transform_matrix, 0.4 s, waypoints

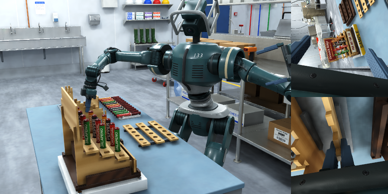R 425 -439 71, 18 -10 -98, 50 87 0, 8. L 345 445 366, 28 -90 -34, 14 39 -91, 110. Base. Camera 1508 763 567, -77 -58 -26, -59 80 -2
right matrix: -0.850 0.496 0.178 0.425 0.486 0.868 -0.102 -0.439 -0.205 0.000 -0.979 0.071; gripper: 0.008
left matrix: -0.950 0.143 0.276 0.345 -0.202 0.390 -0.898 0.445 -0.236 -0.910 -0.342 0.366; gripper: 0.110
base: 0.000 0.000 0.000

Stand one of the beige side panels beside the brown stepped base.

right matrix: -0.845 0.503 0.181 0.443 0.492 0.864 -0.103 -0.414 -0.208 0.002 -0.978 0.128; gripper: 0.000
left matrix: -0.950 0.143 0.276 0.345 -0.202 0.390 -0.898 0.445 -0.237 -0.910 -0.341 0.366
base: 0.000 0.000 -0.001
